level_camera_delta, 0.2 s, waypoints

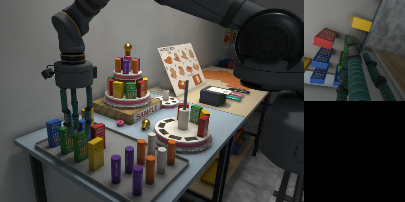R -208 331 642, 0 100 0, 44 0 -90, 42. Base. Camera 447, 1 34 94, 100 -4 0

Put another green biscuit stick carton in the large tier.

R500520501500502500500 B500500500
